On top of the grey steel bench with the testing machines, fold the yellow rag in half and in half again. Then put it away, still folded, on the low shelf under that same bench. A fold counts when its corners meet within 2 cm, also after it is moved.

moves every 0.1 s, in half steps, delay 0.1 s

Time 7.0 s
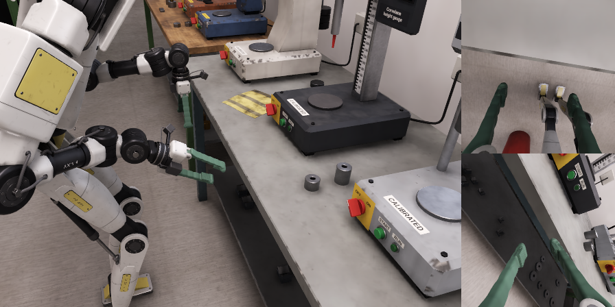C533 R491666483582552524556419481050e388612402 L456679593502600500528500404124e368633595

R498458501e494462500 L500458500e498456494
R500460500e494464500 L498460499e498456494
R500460500e494464500 L500460500e498456492
R500462500e494464500 L500460500e499456490
R498466501e492466500 L498464499e497456488
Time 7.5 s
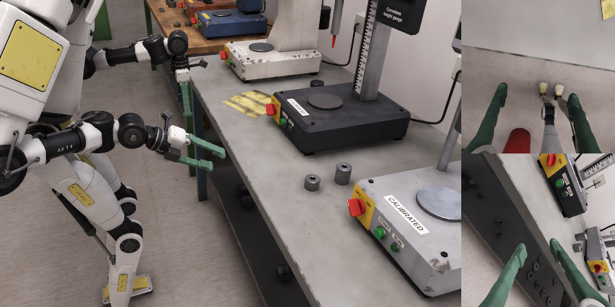C533 R491655483582552524556419481050e386603402 L456668593502600500528500404124e367621593

R498472499e492470500 L496472499e497458488
R498478499501500502500e494478500 L496480499e497468490
R496486499e492486500 L496486499501500502500e500480494
R495494497499500502500e492492500 L495494497499500502500e501490496
R496498499e494498502 L498496499e499498498
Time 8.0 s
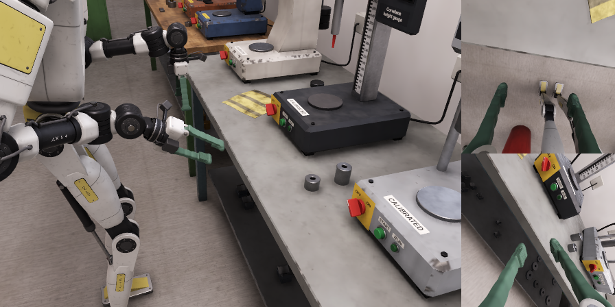C533 R490650482582553524557420481050e384597402 L454664592500600500528500404124e367613591

Re496500501 L498498499
L500498500
hold
hold
L527466499502494493500
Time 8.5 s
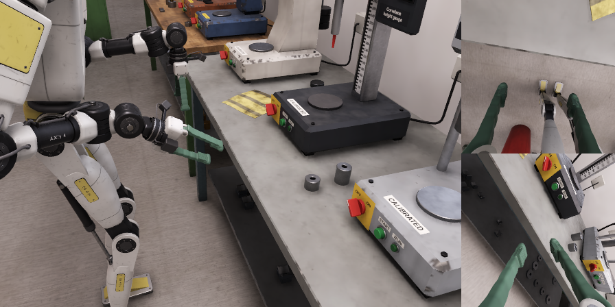C533 R489650482581553524557420481050e383597402 L454664592500600500528500404124e366613590

L551434496506488486496
L570434497506486484500
L582452495504486486490
L594468494505486488500
L600478494505486490485
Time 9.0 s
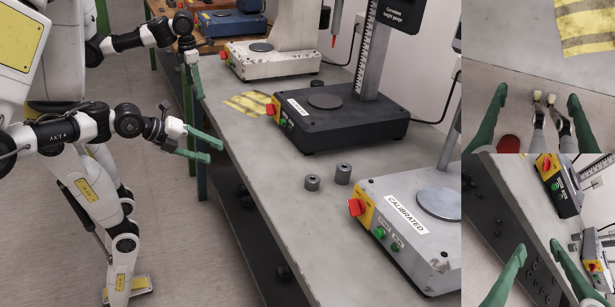C533 R490650482581553524557420481050e383597403 L473650591512599506540501408124e381612597

L602484493504488491500
L600488492504488491478
L597494491502486493500
L595500491501484496490
L599506490499484496500
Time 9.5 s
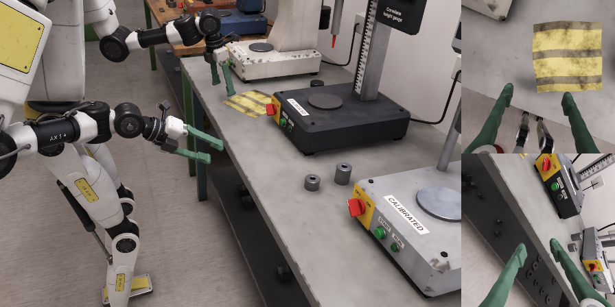C533 R490650482581553524557420481050e383597403 L500648589516598511552501415095e405606597

L598512493499482498495
L590516493501482498500
L579520492501484498500
L559530494499488498500
L538534495499490498500
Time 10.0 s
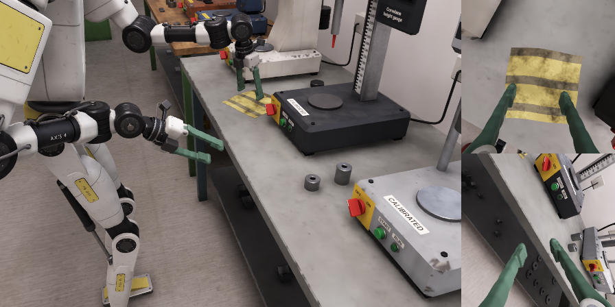C533 R490650482581553524557420481050e383597403 L522654587514598514564501423091e425596591

L516526497
L504508499499498496500
hold
hold
hold
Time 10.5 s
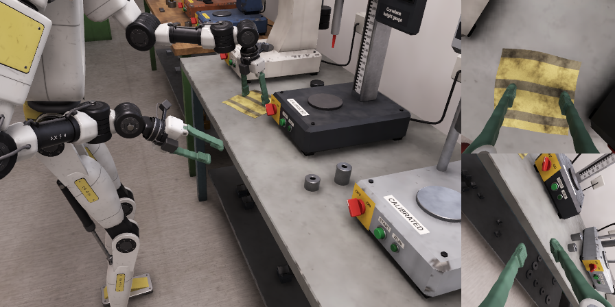C533 R490650482581553524557420481050e383597402 L524657587515598514566500425091e427595589

L502504501
L502508501
L500510500
L500510500
L500510500
